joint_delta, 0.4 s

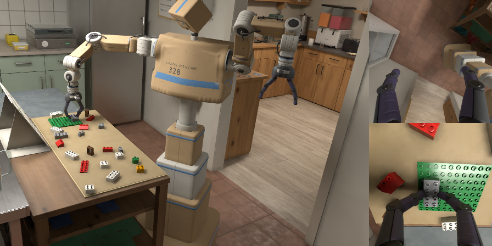R joints 95 83 -122 86 -63 2 129, 262 -591 42, 0 0 -100, 81 -58 0, 24, tips 0 -19 145, 0 21 146. L joints 137 -2 94 94 84 47 -93, 299 501 383, 0 0 -100, 0 -100 0, 126, tips 0 75 146, 0 -74 147. Torso joints 595. Base. Camera 1795 603 831, -87 -30 -38, -36 93 9

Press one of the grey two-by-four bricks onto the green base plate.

R476489491490531505503485t500530484i500456474 L501500502498501501503500 B500500500
